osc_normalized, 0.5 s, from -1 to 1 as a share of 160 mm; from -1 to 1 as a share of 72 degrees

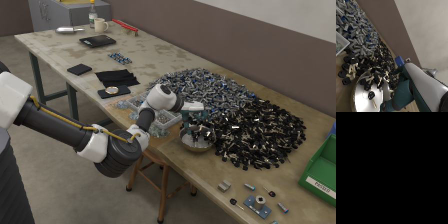R 408 -726 100, -12 -47 -88, 51 -79 34, 58, tips 16 -3 124, 15 96 126, 6 44 74, -10 40 66, -22 39 60. Camera -418 -544 715, 82 -5 -56, 1 -99 10

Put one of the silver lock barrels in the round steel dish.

[0.476, 0.522, -0.025, 0.127, -0.093, -0.103, 0.51, -0.001, 0.103, 0.002, 0.000, -0.085, 0.000, 0.000, 0.000, 0.000, 0.000, 0.000, 0.000, 0.000, 0.000, 0.000]
